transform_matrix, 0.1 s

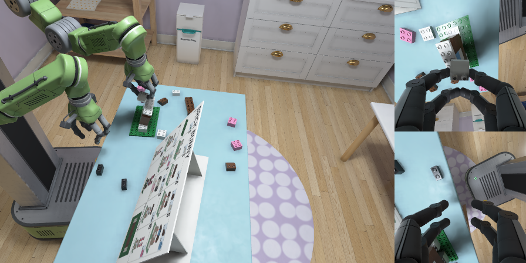R 274 -159 810, 0 0 -100, -91 41 0, 38, tips 18 -27 147, 18 27 146, -18 27 147, -18 -27 147. L 438 1 860, 8 19 -98, -91 42 1, 25, tips 18 19 146, 18 -22 146, -18 -5 141, -18 6 142. Base. Camera 529 -751 1498, 10 65 -75, 99 -7 7
right matrix: -0.413 -0.911 0.001 0.274 -0.911 0.413 0.002 -0.159 -0.002 -0.001 -1.000 0.810; gripper: 0.038; thumb: 0.018 -0.027 0.147; index: 0.018 0.027 0.146; middle: -0.018 0.027 0.147; ring: -0.018 -0.027 0.147
left matrix: -0.417 -0.905 0.080 0.438 -0.886 0.424 0.189 0.001 -0.205 0.008 -0.979 0.860; gripper: 0.025; thumb: 0.018 0.019 0.146; index: 0.018 -0.022 0.146; middle: -0.018 -0.005 0.141; ring: -0.018 0.006 0.142
base: 0.000 0.000 0.000

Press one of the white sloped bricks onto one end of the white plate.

right matrix: -0.413 -0.911 0.002 0.274 -0.911 0.413 0.001 -0.159 -0.002 -0.001 -1.000 0.810; gripper: 0.039; thumb: 0.018 -0.028 0.147; index: 0.018 0.028 0.147; middle: -0.018 0.028 0.147; ring: -0.018 -0.028 0.147
left matrix: -0.179 -0.983 0.037 0.432 -0.963 0.183 0.197 -0.023 -0.200 0.000 -0.980 0.849; gripper: 0.010; thumb: 0.018 -0.001 0.138; index: 0.019 0.008 0.133; middle: -0.018 0.008 0.134; ring: -0.018 -0.008 0.135
